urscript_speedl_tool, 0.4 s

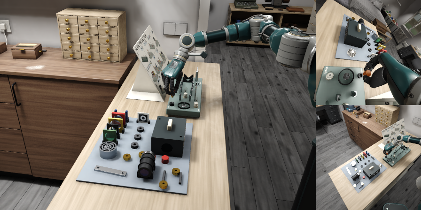R 80 588 1172, -1 100 -1, -61 -2 -79, 13, tips 15 31 124, 24 58 125, 7 62 125, -10 43 56, -22 42 51. Base. Camera 695, 1 49 87, 100 -2 0

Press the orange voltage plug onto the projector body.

speedl(in_tool([-0.004, -0.001, 0.024, 0.00, 0.00, 0.00]), a=5)
rq_move(254)
set_thumb([0.000, 0.000, 0.000])
set_index([0.000, 0.000, 0.000])
set_middle([0.000, 0.000, 0.000])
set_ring([0.000, 0.000, 0.000])
set_little([0.000, 0.000, 0.000])
set_base([0.000, 0.000, 0.000])
